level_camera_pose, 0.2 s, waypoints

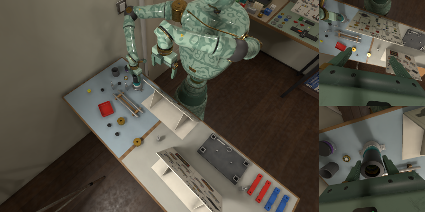R -155 1042 826, 1 100 0, 71 -1 -70, 61. L 35 648 565, 0 100 0, 75 0 -66, 110. Base. Camera 1941, 2 87 49, 100 -2 0
R461761456501600500571499430061 L509662391500600500575500434110 B500500500

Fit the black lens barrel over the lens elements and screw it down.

R461760457501600500596499470061
